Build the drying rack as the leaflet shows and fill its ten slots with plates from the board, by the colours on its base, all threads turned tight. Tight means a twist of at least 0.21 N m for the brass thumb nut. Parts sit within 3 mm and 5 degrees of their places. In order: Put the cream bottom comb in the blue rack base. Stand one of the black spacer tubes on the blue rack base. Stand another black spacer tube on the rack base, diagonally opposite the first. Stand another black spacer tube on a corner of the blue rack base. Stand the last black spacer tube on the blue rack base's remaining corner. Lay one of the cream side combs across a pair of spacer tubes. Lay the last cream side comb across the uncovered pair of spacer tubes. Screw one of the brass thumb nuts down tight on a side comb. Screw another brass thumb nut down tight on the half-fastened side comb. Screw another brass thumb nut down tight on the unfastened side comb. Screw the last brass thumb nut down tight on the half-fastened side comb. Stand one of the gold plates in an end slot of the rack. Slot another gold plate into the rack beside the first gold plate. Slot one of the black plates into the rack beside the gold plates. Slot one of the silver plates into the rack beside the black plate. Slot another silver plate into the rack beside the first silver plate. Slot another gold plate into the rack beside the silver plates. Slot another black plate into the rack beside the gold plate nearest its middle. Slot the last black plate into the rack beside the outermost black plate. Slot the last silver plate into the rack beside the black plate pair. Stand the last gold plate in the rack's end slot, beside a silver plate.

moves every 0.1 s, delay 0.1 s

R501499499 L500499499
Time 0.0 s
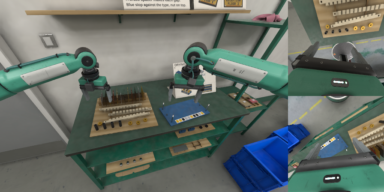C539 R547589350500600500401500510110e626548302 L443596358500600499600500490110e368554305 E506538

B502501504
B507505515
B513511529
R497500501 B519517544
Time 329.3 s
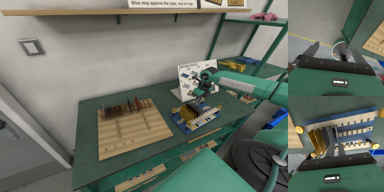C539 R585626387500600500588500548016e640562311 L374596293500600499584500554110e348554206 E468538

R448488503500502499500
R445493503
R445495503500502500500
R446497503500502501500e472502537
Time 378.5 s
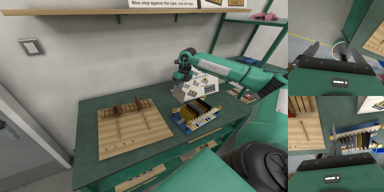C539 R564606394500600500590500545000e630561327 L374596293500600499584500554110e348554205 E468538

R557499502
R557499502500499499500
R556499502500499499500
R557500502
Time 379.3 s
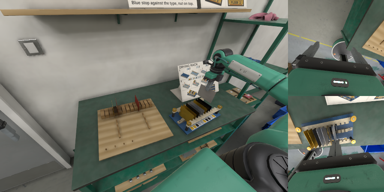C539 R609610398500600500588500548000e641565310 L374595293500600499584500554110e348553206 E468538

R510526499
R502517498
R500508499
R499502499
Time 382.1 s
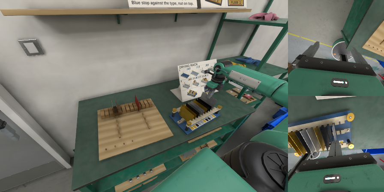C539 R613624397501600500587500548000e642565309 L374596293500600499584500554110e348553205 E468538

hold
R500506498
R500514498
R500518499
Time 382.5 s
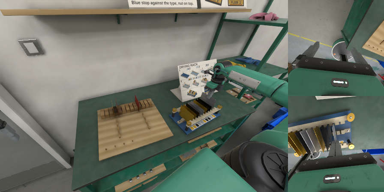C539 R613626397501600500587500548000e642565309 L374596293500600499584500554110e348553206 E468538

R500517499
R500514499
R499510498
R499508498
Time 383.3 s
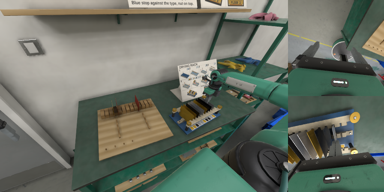C539 R613635398501600500587500548000e642564310 L374596293500600499584500554110e348553206 E468538

hold
R500500499500500500513
hold
hold
hold
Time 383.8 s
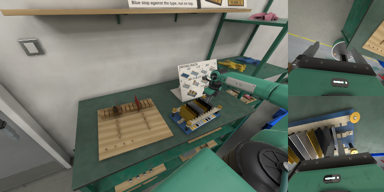C539 R613636397501600499587500548013e641564310 L374596293500600499584500554110e348553205 E468538

hold
hold
R499486499
R497475499
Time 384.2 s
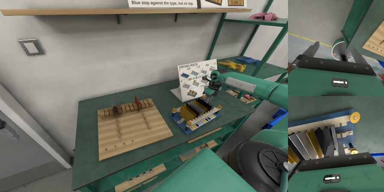C539 R613635397501600499587500548013e641564310 L374595293500600499584500554110e348553205 E468538

R482471498
R465475497501501500505
R452482497
R448489497500501500500
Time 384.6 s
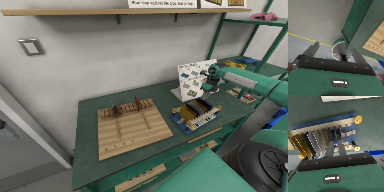C539 R601624397501600501588499548018e640564312 L374595293500600499584500554110e348553206 E468538

R446493497499501500500
R446495497499502500500
R445496497
R444497496500501500500
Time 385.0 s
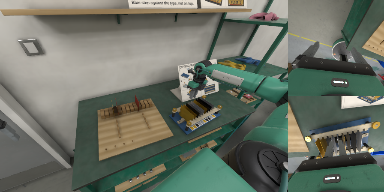C539 R578622396501600500589499546018e634563321 L374596293500600499584500554110e348553205 E468538

R445498496500501500500e478493528 Le501500501
R446498497500502500500
R445496498501502501500
R445498496
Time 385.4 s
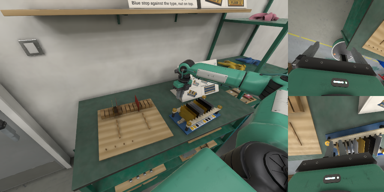C539 R558622395501600500590499544018e628561330 L374596293500600499584500554110e348554205 E468538

R445497497500501500500
R445497497500502500500
R446498497e464494528
R446498497500501501500e463492526
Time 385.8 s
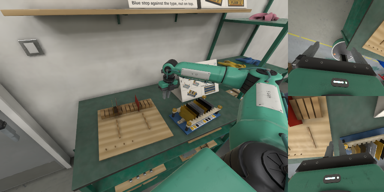C539 R536622394501600500591499542018e615560342 L374596293500600499584500554110e348554205 E468538

R446497497500501500500
R446497497500502500500
R445497497
R446498497500502501500
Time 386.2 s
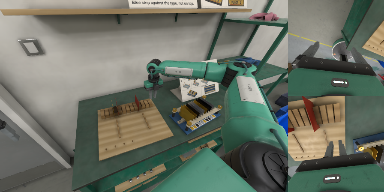C539 R510621393501600500592499540018e594557354 L375596293500600499584500554110e348553205 E468538

R446498497
R446497497501501500500e451497516
R446497497501501500500e448496514
R445497497500502500500e447497511
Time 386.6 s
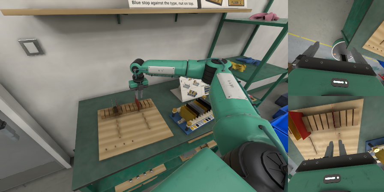C539 R490621392501600500592499538018e580556359 L375596293500600499584500554110e348554205 E468538

R445498498500502501500e448499508
R446499498
R447500497501501500500
R447502497500502500500
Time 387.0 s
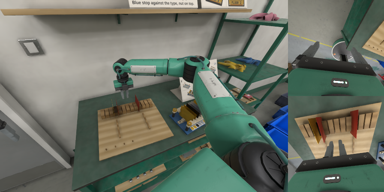C539 R464620391501600500593499536018e553555363 L375596293500600499584500554110e348553205 E468538

R449506498
R453512498
R470517498501501501500
R488519499
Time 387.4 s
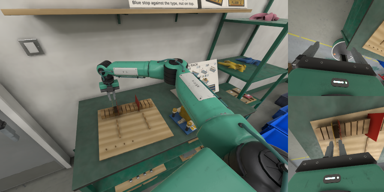C539 R446625390501600499594499534018e535559361 L375596293500600499584500554110e349553205 E468538

R500513501
hold
hold
hold
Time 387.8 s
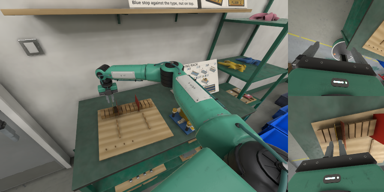C539 R445628391500600500594500534018e533561361 L375596293500600499584500554110e348553205 E468538

hold
hold
R502500499
R503500500
hold
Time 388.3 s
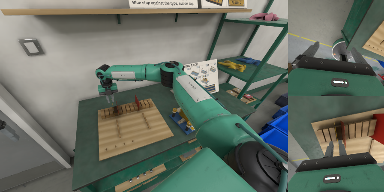C539 R445629391500600500594500534018e534561361 L375596293500600499584500554110e349553205 E468538

hold
hold
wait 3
R501510499
R501521499
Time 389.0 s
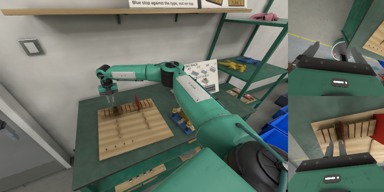C539 R446629391500600500594500534018e534561361 L375596293500600499584500554110e349553205 E468538

R501524500
R501518500
R501510499
R501503499
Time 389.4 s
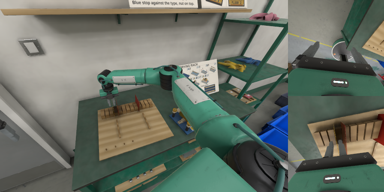C539 R446638391500600500594500534018e533566361 L375596293500600499584500554110e349553205 E468538

hold
R501499499500500500482
hold
hold
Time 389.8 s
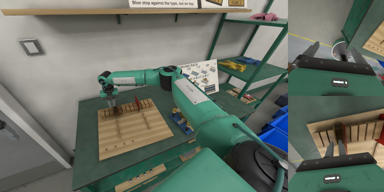C539 R446638391500600500594500534000e533566361 L375596293500600499584500554110e349553205 E468538

hold
hold
hold
R502487500
R502474500
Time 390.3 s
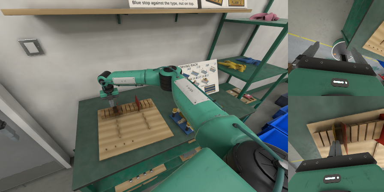C539 R446637391501600500594500534000e533565361 L375596293500600499584500554110e349553205 E468538

R502461499
R506455499
R515452500
R526454501500499500500
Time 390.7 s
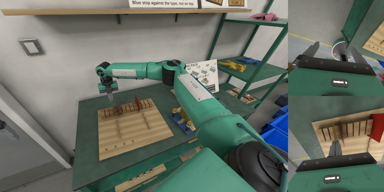C539 R448620391500600500594500534000e537557362 L375596293500600499584500554110e349553205 E468538

R538462501e533478502
R547471501500499500500e542483501
R552481501500499500500
R555489502500498500500
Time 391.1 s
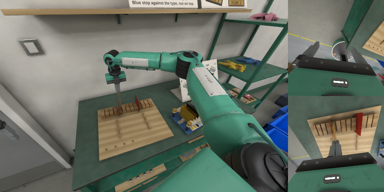C539 R465607392500600501594500535000e555549362 L375596293500600499584500554110e348553205 E468538

R556495503499498499500
R556497502
R556499501500499500500
R556499501500498500500
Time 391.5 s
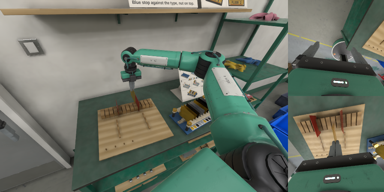C539 R488606393500600501593500537000e576550360 L375596293500600499584500554110e348553205 E468538

R556499502
R556499502
R555500502500498500500e541503483
R555500501
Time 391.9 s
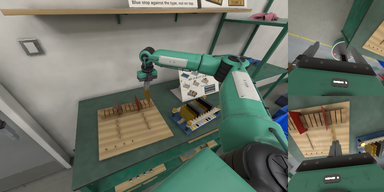C539 R511606394500600500592500540000e596552353 L375596293500600499584500554110e348553205 E468538

R556499501
R555499501500499499500
R555499502500498499500
R555499502
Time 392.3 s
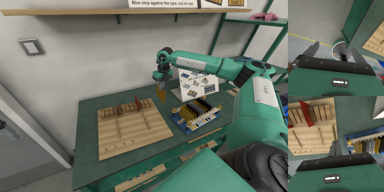C539 R531606395500600500591500541000e608554346 L374596293500600499584500554110e348553205 E468538

R555499501500499500500
R555499501500498500500
R555500501
R554500501500499499500
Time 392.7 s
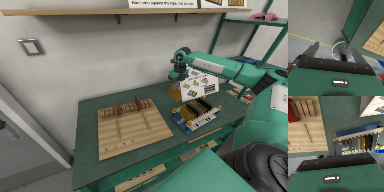C539 R557606397500600500590500544000e625559332 L374596293500600499584500554110e348554205 E468538

R555499502500499499500
R555498502500498500500
R555499501
R555499501500499500500
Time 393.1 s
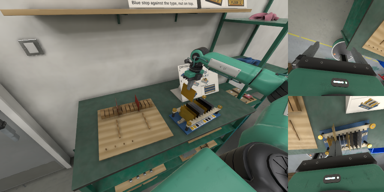C539 R580606398500600500589500546000e634562322 L374596293500600499584500554110e348554205 E468538

R555499502500499499500
R555499502500498499500
R554500501
R553503501500499500500e508507486 Le500500503
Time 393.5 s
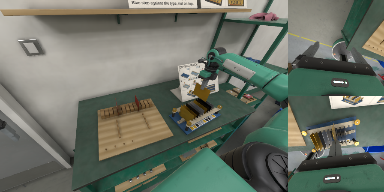C539 R603606399500600500588500547000e639564314 L374596293500600499584500554110e348554205 E468538

R546515501500499500500
R535527501
R521531500
R508526499
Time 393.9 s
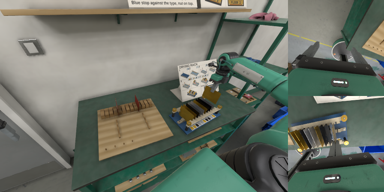C539 R618616400500600499588500548000e641566310 L374595293500600499584500554110e348553205 E468538

R500516499
R499508498
hold
R500500499
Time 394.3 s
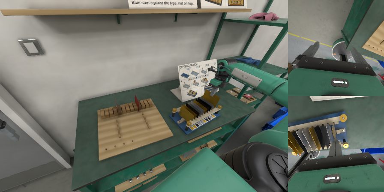C539 R619621400500600499588500548000e642565309 L374596293500600499584500554110e348553205 E468538

R500499499
hold
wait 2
R499498498
R498497498
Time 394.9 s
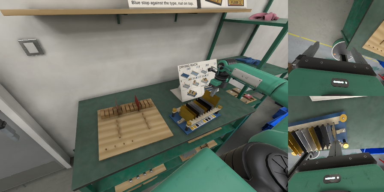C539 R619621400500600500588500548000e642565309 L374596293500600499584500554110e348553205 E468538

hold
hold
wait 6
R500501499
R500503499
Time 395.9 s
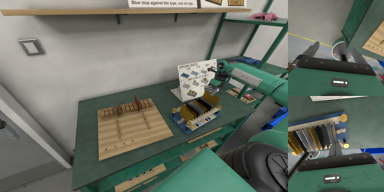C539 R618621400500600500588500548000e642565309 L374595293500600499584500554110e348553205 E468538

R500504499
R500503498
R500502498
R499502498
